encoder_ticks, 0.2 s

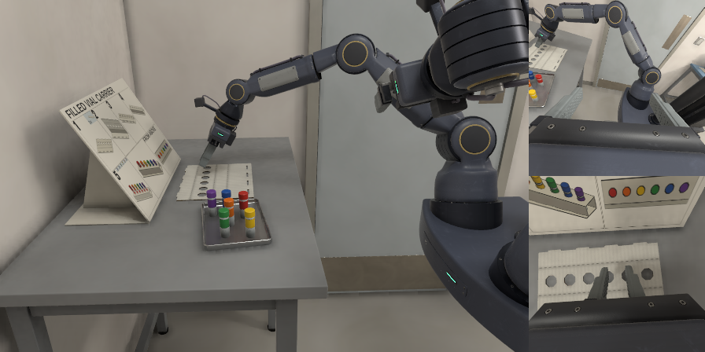R joints 6 50 -14 54 2 43 159, 720 -363 48, 51 2 -86, 4 -100 0, 27. L joints -11 -2 -20 97 44 101 91, 324 153 328, -14 -91 -39, -97 5 23, 110. Torso joints 472. Base. Camera 562 744 448, -1 -93 -38, -100 2 -2
2117,2612,1884,2667,2074,2532,3854,27,1928,2020,1825,3157,2544,3196,3079,110,472,0,0,2048

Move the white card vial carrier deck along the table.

2120,2614,1885,2679,2075,2519,3851,27,1928,2020,1825,3157,2544,3196,3080,110,472,0,0,2048
